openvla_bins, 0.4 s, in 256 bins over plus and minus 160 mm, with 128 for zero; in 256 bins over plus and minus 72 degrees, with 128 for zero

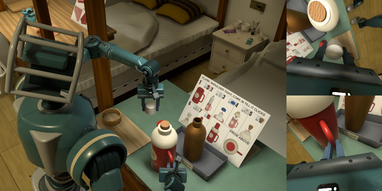R 124 313 1279, 4 -14 99, 100 2 -4, 12. L 32 55 1288, 1 78 63, -100 1 1, 49. Base. Camera 1156, 0 -78 -63

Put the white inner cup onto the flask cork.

128 128 128 128 128 128 0 167 147 74 127 126 127 92 128 128 128
